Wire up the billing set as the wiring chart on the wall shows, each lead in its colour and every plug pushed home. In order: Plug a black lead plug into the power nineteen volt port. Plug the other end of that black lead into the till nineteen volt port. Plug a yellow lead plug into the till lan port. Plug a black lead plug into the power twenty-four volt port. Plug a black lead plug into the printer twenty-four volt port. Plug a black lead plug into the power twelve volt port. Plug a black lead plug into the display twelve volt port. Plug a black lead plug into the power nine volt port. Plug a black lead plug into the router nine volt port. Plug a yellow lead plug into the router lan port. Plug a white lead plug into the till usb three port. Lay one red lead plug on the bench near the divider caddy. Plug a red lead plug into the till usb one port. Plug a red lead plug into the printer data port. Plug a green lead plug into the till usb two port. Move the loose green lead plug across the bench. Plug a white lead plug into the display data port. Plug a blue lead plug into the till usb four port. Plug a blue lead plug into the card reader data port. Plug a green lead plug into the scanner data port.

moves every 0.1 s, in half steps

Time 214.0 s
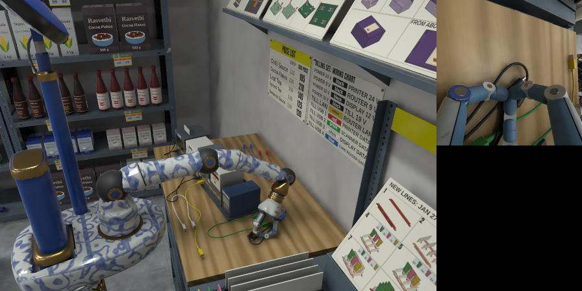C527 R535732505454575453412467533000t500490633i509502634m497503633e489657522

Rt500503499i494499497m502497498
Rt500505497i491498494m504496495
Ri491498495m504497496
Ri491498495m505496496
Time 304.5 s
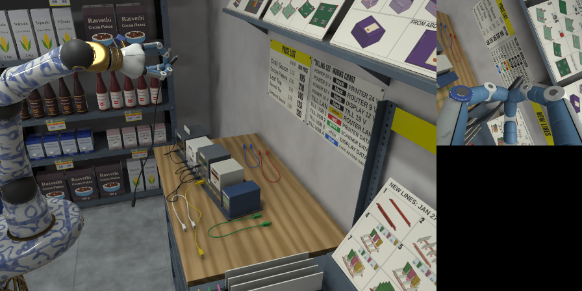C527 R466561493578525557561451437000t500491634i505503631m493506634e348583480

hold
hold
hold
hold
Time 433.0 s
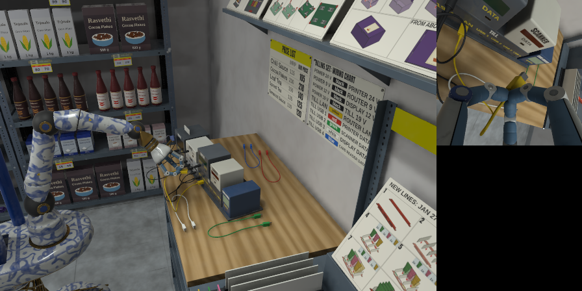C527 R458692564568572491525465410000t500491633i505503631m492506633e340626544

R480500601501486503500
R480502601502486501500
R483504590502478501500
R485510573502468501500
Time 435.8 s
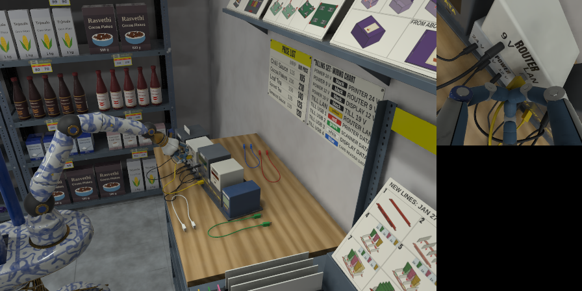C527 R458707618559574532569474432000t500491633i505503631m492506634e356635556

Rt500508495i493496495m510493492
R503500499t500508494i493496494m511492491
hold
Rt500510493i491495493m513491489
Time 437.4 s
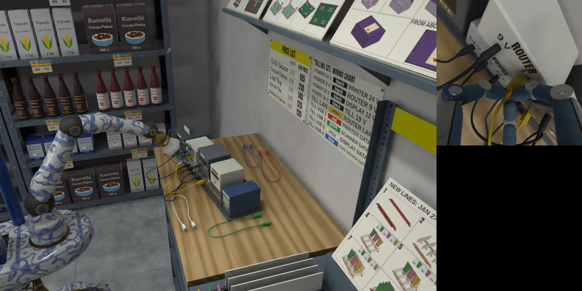C527 R459708618559574532569474432015t500483633i513507632m487508632e357636556

R498494499t500497500m496502501
R496486498499500502500
R493474497494500504500t500501500
R489466495488500506500
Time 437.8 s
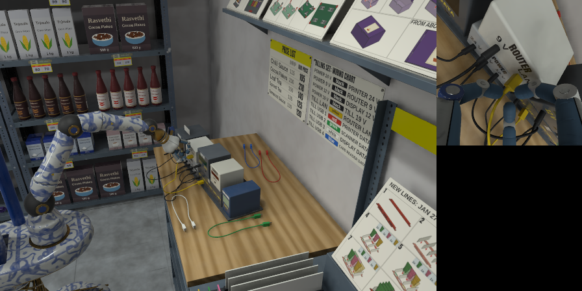C527 R458704618558576529569473433020t500482632i515509633m484509632e356635556

R483458494485500508500
R479456492485500508500
R486470493489500504500
hold
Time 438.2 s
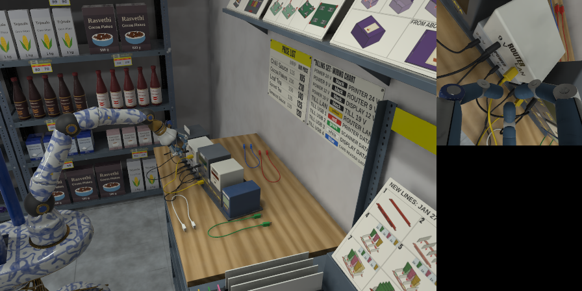C527 R455696616555581522570470435019t500482633i515509633m484509632e354634556

hold
hold
R499456502
R499412502
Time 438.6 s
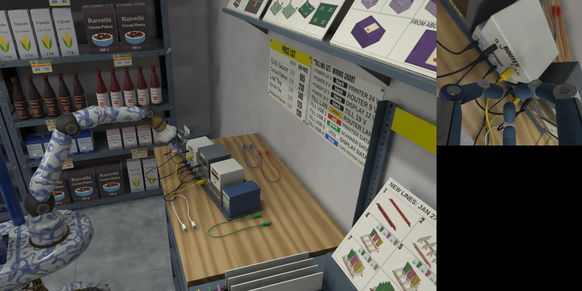C527 R455690616555581522570470435019t500482633i515509633m484509632e354634556

R498398499
R500408500
R500442500
R500480500
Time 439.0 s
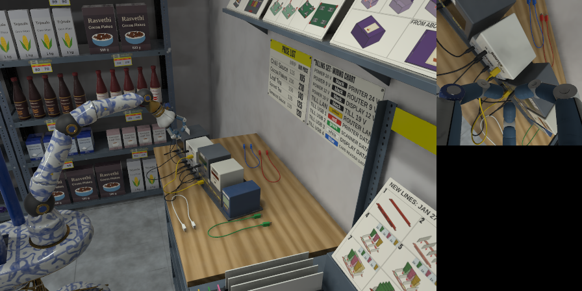C527 R455674616555581522570470435019t500482633i515509633m484509632e354634556

hold
hold
hold
B503502500
B508506500
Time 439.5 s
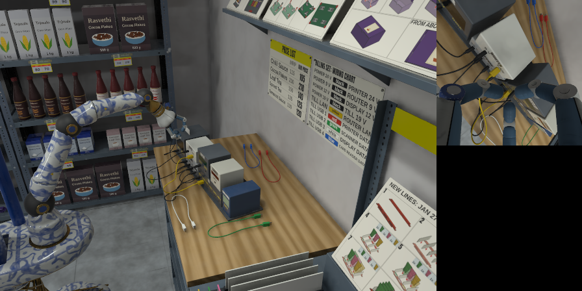C527 R455674616555581522570470435019t500482633i515509633m484509632e355634557

B514510500
B520513500
B525516500
B530520500
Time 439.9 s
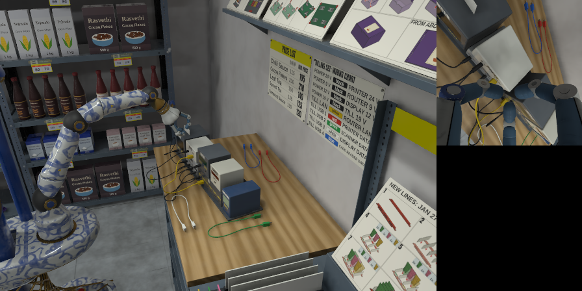C527 R460674625555581522570470435019t500482633i515509633m484509632e360634565

B535523500
R500500500 B538525500
B541528500
B543530500
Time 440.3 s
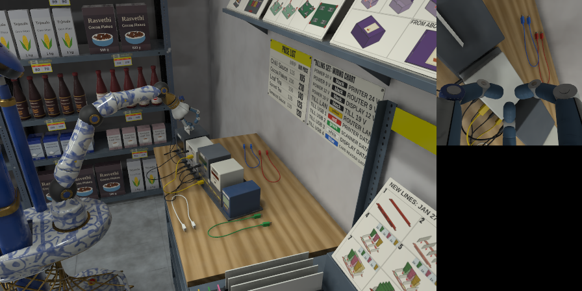C527 R470674642555581522570470435019t500482633i515509633m484509632e370634582

B545530499
B546530499
B546530500
B544530500
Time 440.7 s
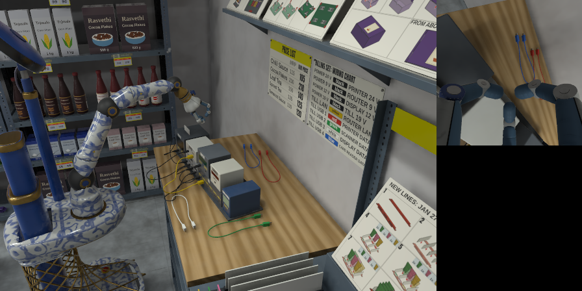C527 R482674660555581522570470435019t500482633i515509633m484509632e382634603

B543529500
B541527500
B537525500
B533523500
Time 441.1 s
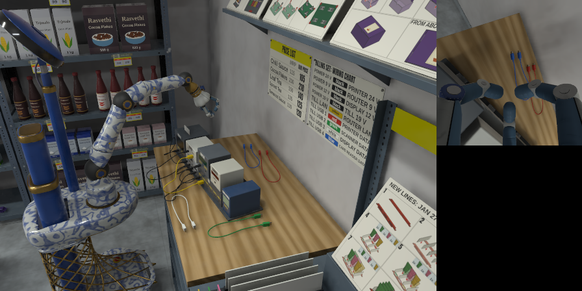C527 R494674681555581522570470435019t500482633i515509633m484509632e393634621

B529519500
B524516500
B519512500
B513508500
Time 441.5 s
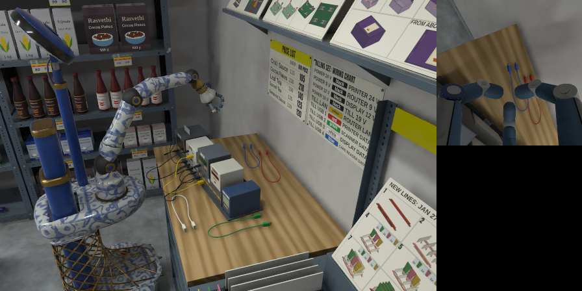C527 R501674693555581522570470435019t500482633i515509633m484509632e400634633

B506504500
hold
hold
hold
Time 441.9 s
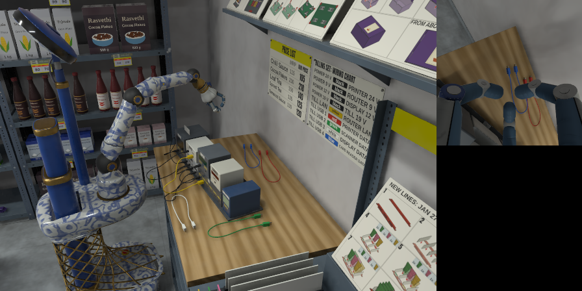C527 R502674694555581522570470435019t500482633i515509633m484509632e401634634

hold
hold
R492496461502514505500t500496500i504502500m497501500
R485492424503528512500
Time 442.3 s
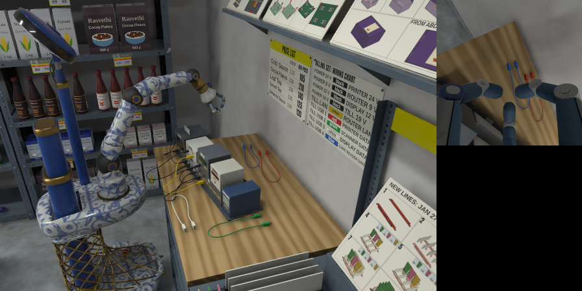C527 R500674688554582519566473430023t500480633i517509633m483510632e400633633

R482488409504532515500t500497500i503502500
R483492410504534515500
R483492407504534515500
R483490407504534515500
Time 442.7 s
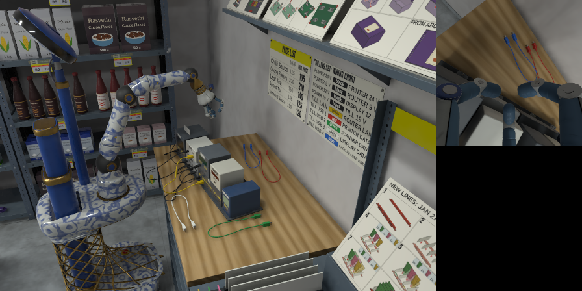C527 R496672668548587509549482415027t500479633i519511633m481510633e394629626

R483490407506534514500
R483492407506532514500
R482492405506532514500
R482492405509534513500
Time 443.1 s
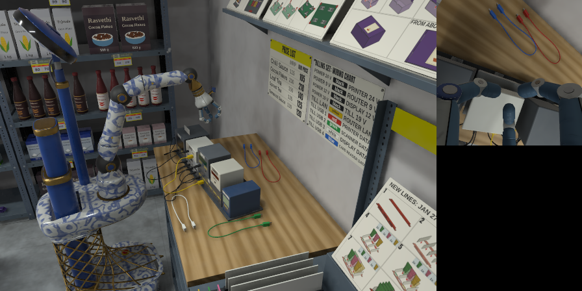C527 R492670647541591504527492404027t500479633i519511633m481510633e390627620

R482490405509534513500
R483490405509532513500
R483492405510532511500
R482492403511532510500
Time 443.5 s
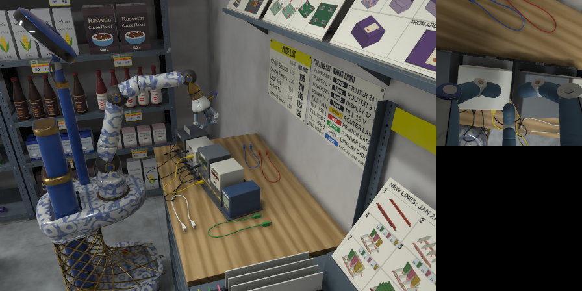C527 R488668628535594502506500400027t500479633i519511633m481510633e388625615

R482494405511532510500
R482500403514532509500
R481514402514532509500
R481526402512532508500
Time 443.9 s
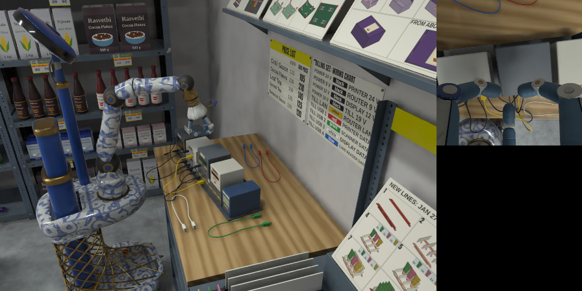C527 R483670604529596505478511403027t500479633i519511633m481510633e386625610

R483538407513530506500
R483546410513530504500
R484550413512528503500
R484552413513528502500
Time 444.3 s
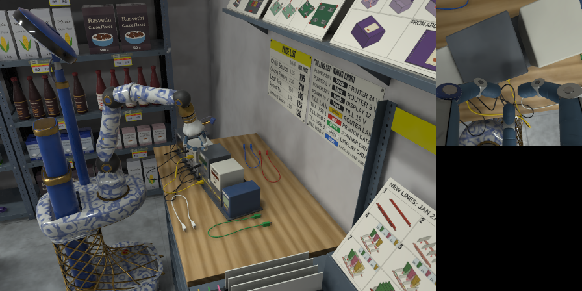C527 R479680584527596509457520412027t500479633i519511633m481510633e386625607

R484554413513528502500
R484552414513526502500
R482552413513526500500
R483554412513528500500
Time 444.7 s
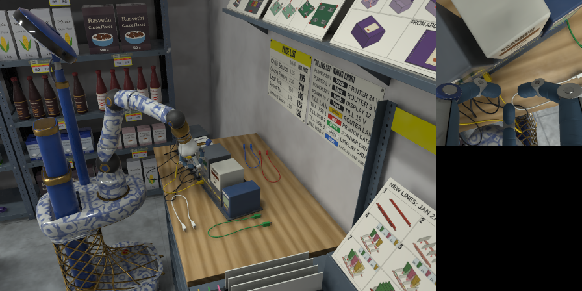C527 R475692565529595513440529425027t500479633i519511633m481510633e390626603

R484552413512528499500
R483552412512526497500
R482552413513526495500
R482554413512526494500
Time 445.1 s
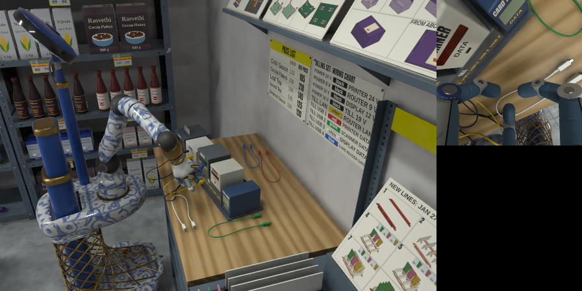C527 R472704546534593517427537443027t500479633i519511633m481510633e397629597

R484554413512526494500
R484552414512526494500
R483548421509524495500
R486542429507522495500
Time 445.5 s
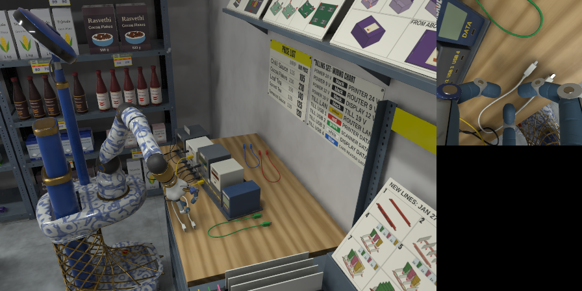C527 R468715528540590518419544461027t500479633i519511633m481510633e404635586

R488534441505518494500
R491526458504512495500
R495514478
hold
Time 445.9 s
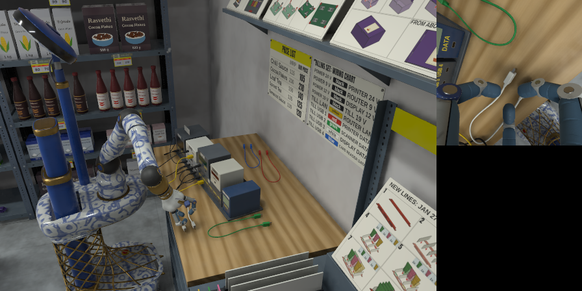C527 R467720520544588517418547468027t500479633i519511633m481510633e407639580

R499500502500502500500
hold
hold
Rt500506503i492495502m508496502
Rt500511505
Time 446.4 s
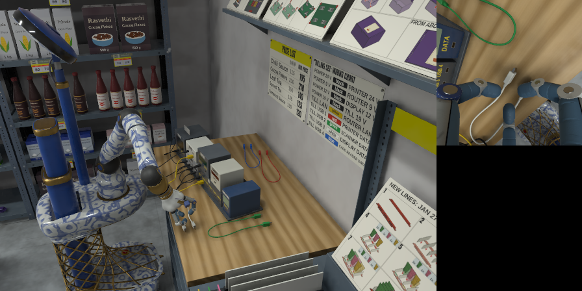C527 R466720520544588517417547469024t500480633i517510634m483510633e407639580

Rt500512504i492495502m508496502
Rt500511501i492496501m508495501
Rt500506501i492496501m508495501
Ri492495501m508495501
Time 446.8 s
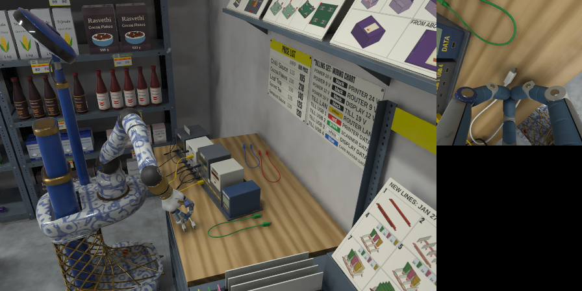C527 R466720520544588517417547469001t500493638i508505636m492504636e407639580

Rt500501501i492495500m508495500
Rt500501501i493496500m507496500
Rt500501501i495498502m505498502
Ri496499502m504499502
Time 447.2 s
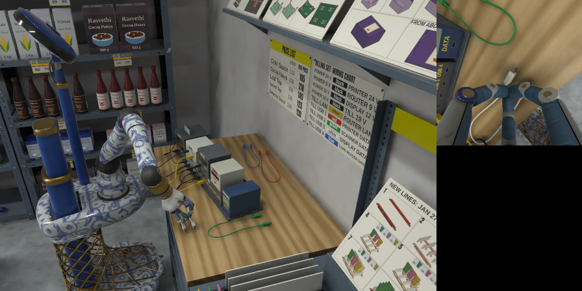C527 R466720520544588517417547469000t500491641i506503641m494502641e407639580

Rt500501501i498500503m502500503
Rt500500502i500501503m501501503
R500502500t500498503i500501503m500501503
R504516502t500497503
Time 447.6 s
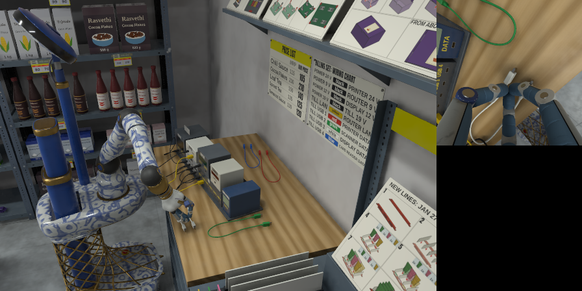C527 R466720520544588517417547469002t500490644i508504646m493504646e407639580

R508532506500498500500t500497502
R506532505
R504524502
R505514503
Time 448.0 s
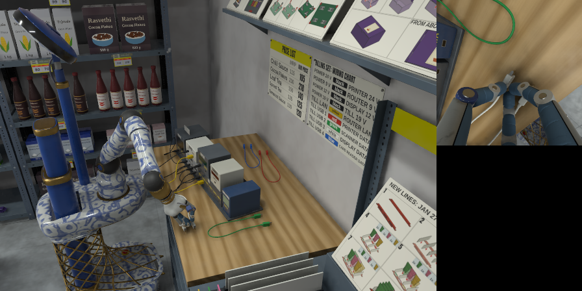C527 R468727521544588517418547468004t500487646i507504647m493504647e409640579

R509508504
R505506503
R503506499
R502504501
